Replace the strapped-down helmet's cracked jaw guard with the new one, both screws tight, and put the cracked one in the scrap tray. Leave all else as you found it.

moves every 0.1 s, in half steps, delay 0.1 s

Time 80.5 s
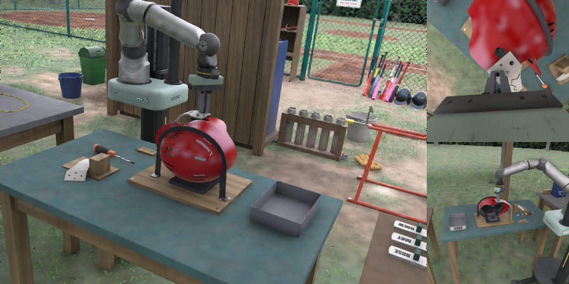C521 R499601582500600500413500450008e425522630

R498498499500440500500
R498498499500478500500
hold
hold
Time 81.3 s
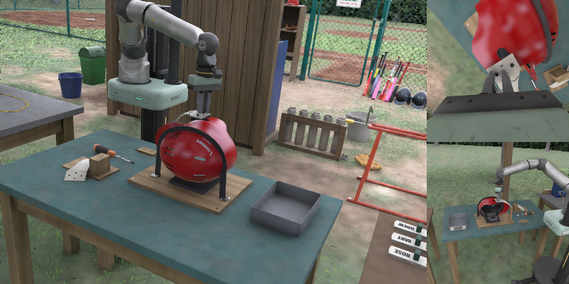C521 R498601581500600500410500456015e424522630

R502500501500608500500
R498500499500606500500
R502500501500606500500
R500502500502608501500
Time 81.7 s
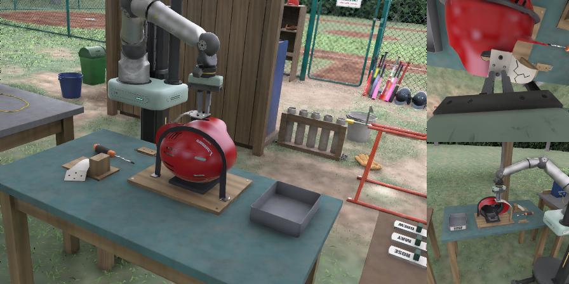C521 R499601582500600500406500535015e428518633

R500500500500608500500
R500500500500606500500
R500498500500606500500
R500500500502606501500e516488513
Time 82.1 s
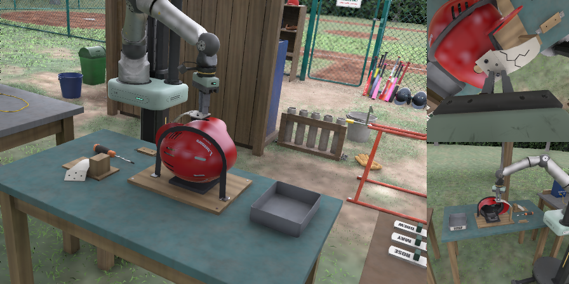C521 R499601582500600500461500592015e433514637

R501500503500606500500
R500502500500606500500
R500500500500606500500
R500500500500608500500
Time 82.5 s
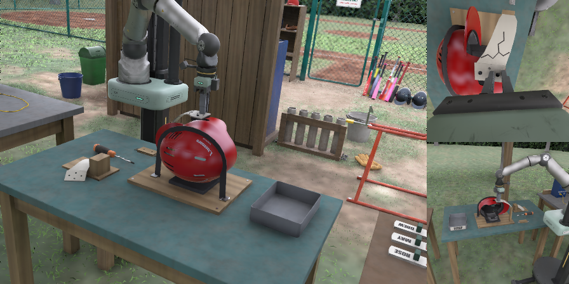C521 R499601582500600500540500592015e437511640

R500500500502608501500
R500500500502606501500
R500500500500606500500
R500500500500606500500
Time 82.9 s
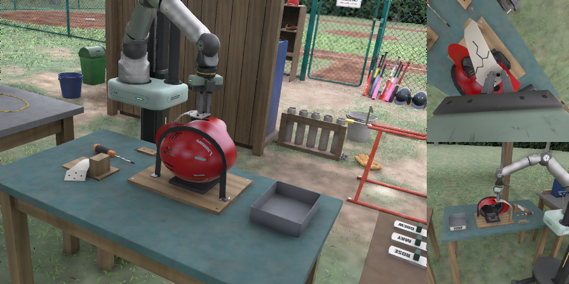C521 R499601582500600500594500533015e442509644

R500500500500606500500
R500500500500606500500
R500500500500606500500
R500500500500606500500
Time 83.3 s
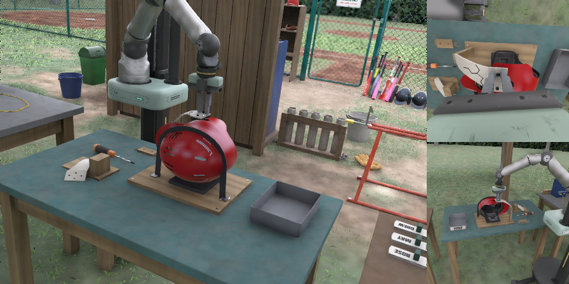C521 R499601582500600500589500455015e448507647

R500500500500606500500
R501500503500608500500
R500502500500608500500e519502512
R500500500500606500500
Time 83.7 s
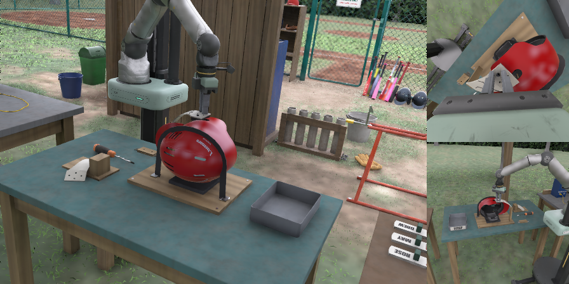C521 R499601582500600500528500404015e453506651

R500500500500606500500
R502500501500606500500
R500502500502606501500
R498500499502592501492
